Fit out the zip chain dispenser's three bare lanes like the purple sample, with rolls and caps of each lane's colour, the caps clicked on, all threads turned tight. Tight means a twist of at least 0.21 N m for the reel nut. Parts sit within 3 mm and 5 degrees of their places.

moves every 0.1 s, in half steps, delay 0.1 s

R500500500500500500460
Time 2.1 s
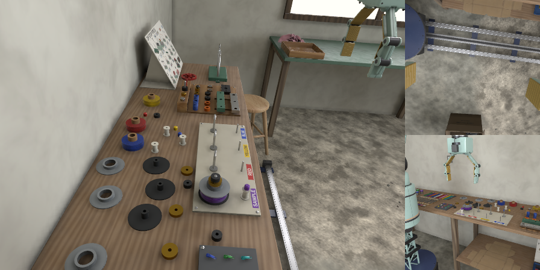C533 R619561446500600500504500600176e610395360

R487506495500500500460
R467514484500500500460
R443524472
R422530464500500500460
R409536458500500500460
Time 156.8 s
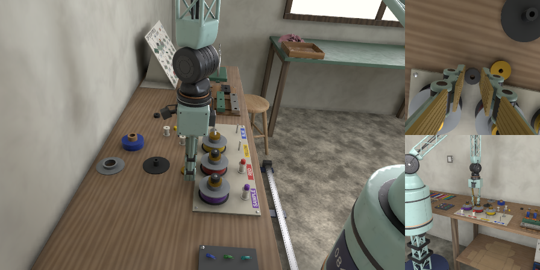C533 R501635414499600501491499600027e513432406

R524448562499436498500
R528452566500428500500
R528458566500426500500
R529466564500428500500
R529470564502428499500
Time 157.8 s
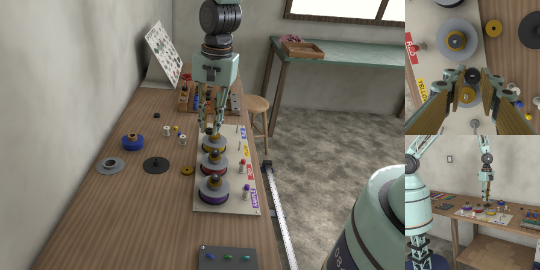C533 R516617448499600499402500521027e540421417

R523514555504436498500
R518526538504442498500
R509528522504456500500
R504522509503476501500
R501514502
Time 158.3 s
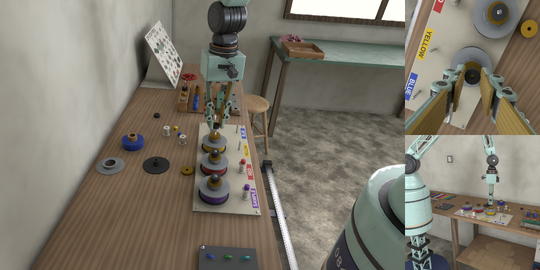C533 R521622458500600500404499471027e542426424

hold
hold
hold
hold
R499502498
R499506498
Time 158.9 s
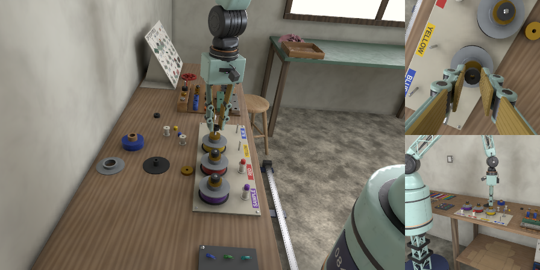C533 R521623458499600500405499470027e542427425

R500510500
R500510500
R500510500
R500512500
R500512500
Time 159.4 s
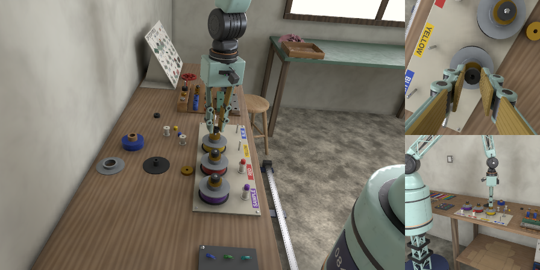C533 R521625458499600500405499470027e541429426

R500512500
R500510500
R500508500
R500500500
hold
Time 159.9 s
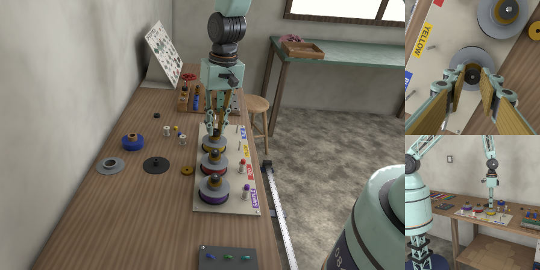C533 R521627458499600500405499470027e540430427

hold
hold
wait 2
R500500500500534500500
R500500500500568500500
R500500500500582500500
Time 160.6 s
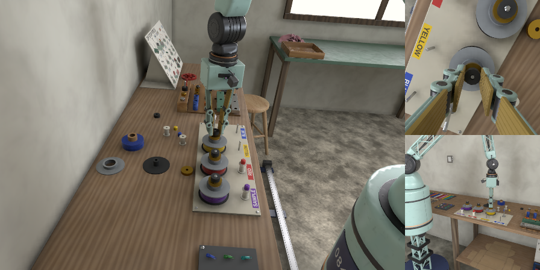C533 R521627458499600500401499486027e540430427

R500500500500582500500
R500500500499582498500
R500500500500580500500
R500500500500582500500
R500500500498582501500
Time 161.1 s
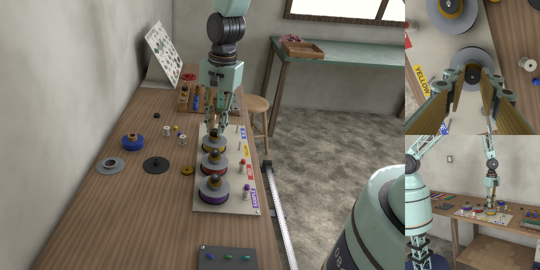C533 R521627458500600500419499558027e540430427

R500500500500582500500
R501500502500582500500
R500500500499582498500
R500500500498582501500
R500500500499582503500
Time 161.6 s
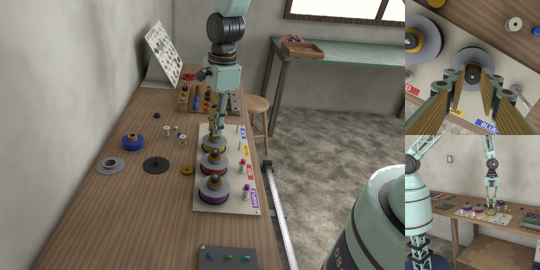C533 R520627458500600500481500598027e540430427

R502500499500584500500
R502500499498582496500
R500500500499582498500
R500500500498582501500
R500500500501582502500
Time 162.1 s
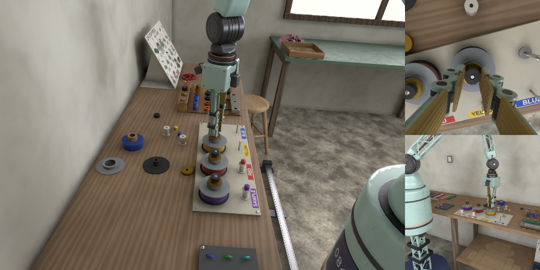C533 R520627458500600500555500583027e540430427

R500500500499582498500
R500500500499582498500
R500500500498582501500
R502500499501582502500
R500500500500582500500
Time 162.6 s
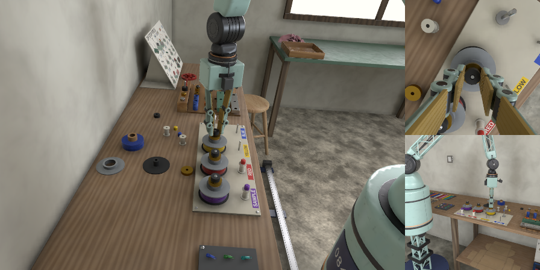C533 R521627459500600500598501521027e540430427

R500500500499582498500
R500500500498582501500
R499500498500582500500
R500500500502582499500
R500500500500582500500
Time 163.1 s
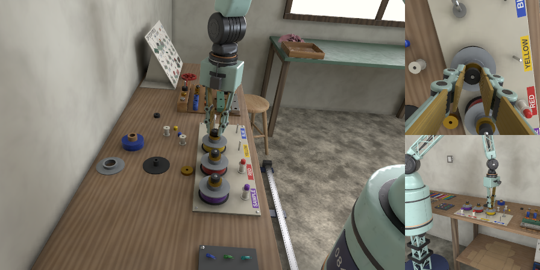C533 R521627458500600500585500448027e540430427

R500500500499582503500
R500500500499582503500
R500500500501582497500
R500500500501582497500
R499500498498582501500
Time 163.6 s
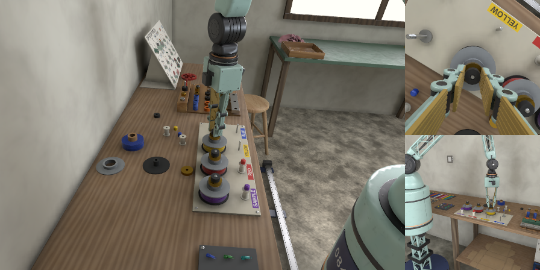C533 R521627458501600501525500403027e539431427

R500500500500582504500
R500500500500582500500
R500500500499584498500
R500500500499582498500
R500500500501574502510
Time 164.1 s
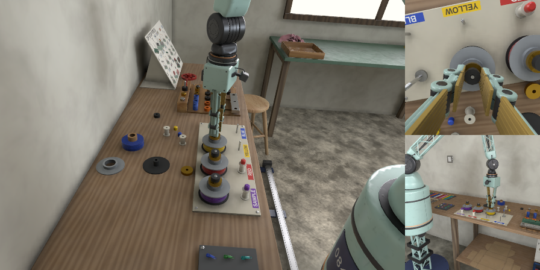C533 R521627458501600500451500413027e540431427

R500500500501544502509
hold
hold
R500500500500488500500
R500500500500458500500
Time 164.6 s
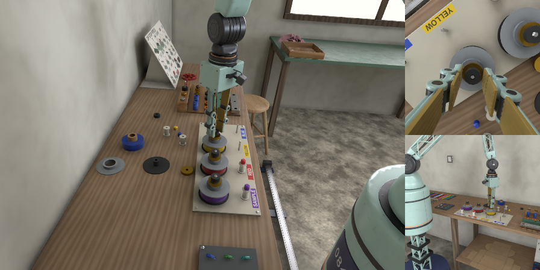C533 R521627458500600500430500429036e540431427

R500500500500432500500
R500500500500418500500
R500500500500416500500
R500500500500418500500
R500500500500418500500
